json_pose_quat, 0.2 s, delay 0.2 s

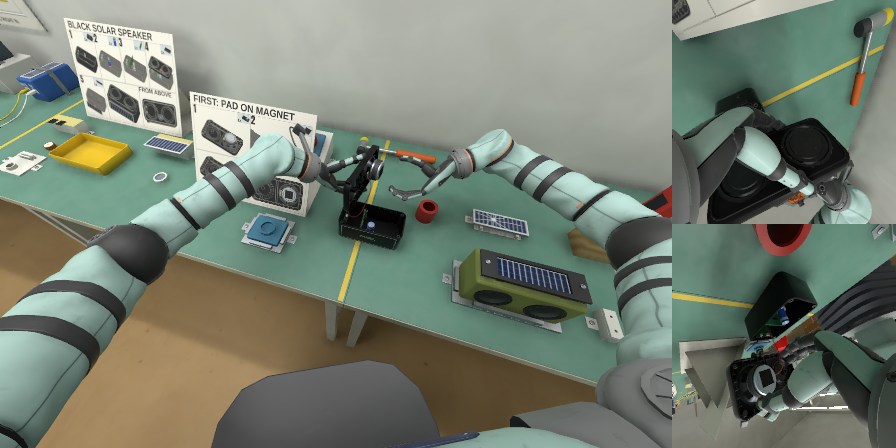R 543 -228 152, 50 87 1, -71 41 -57, 62, tips 13 2 104, 18 76 106, 4 76 105. L 560 -143 148, 2 -100 9, 3 9 99, 80, tips 13 8 104, 18 -85 106, 3 -84 105. Base. Head -8 47. Camera 140 -14 553, 57 -10 -81, -15 -99 2
{"right": {"position": [0.543, -0.228, 0.152], "rotation": [0.692, -0.520, 0.476, 0.154], "gripper": 0.062, "thumb": [0.013, 0.002, 0.104], "index": [0.018, 0.076, 0.106], "middle": [0.004, 0.076, 0.105]}, "left": {"position": [0.560, -0.143, 0.148], "rotation": [0.740, 0.673, 0.019, -0.006], "gripper": 0.080, "thumb": [0.013, 0.008, 0.104], "index": [0.018, -0.085, 0.106], "middle": [0.003, -0.084, 0.105]}, "base": [0.000, 0.000, 0.000], "head": [-0.147, 0.818]}

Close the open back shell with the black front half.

{"right": {"position": [0.535, -0.246, 0.181], "rotation": [0.694, -0.430, 0.543, 0.196], "gripper": 0.050, "thumb": [0.013, 0.009, 0.104], "index": [0.018, 0.072, 0.106], "middle": [0.004, 0.072, 0.105]}, "left": {"position": [0.554, -0.146, 0.146], "rotation": [0.716, 0.691, -0.092, 0.012], "gripper": 0.065, "thumb": [0.013, -0.026, 0.106], "index": [0.016, -0.070, 0.109], "middle": [0.004, -0.070, 0.105]}}
